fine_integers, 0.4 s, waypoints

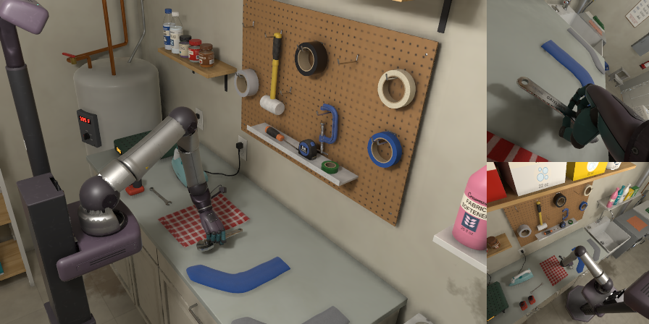R 484 28 34, 0 0 -100, 0 -100 0, 7, tips 18 31 106, 18 62 108, 6 45 63, -10 42 56, -22 41 51. Camera -234 -1140 1183, 51 70 -50, 82 -58 2
48403,2824,3382,-31396,-54,23,701,1767,3146,10613,1785,6199,10750,636,4495,6289,-990,4225,5613,-2175,4107,5082

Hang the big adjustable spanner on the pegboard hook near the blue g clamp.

48402,2783,8021,-31397,-50,40,0,1856,4099,10159,2012,5171,10224,638,4497,6280,-992,4242,5603,-2154,4149,5087
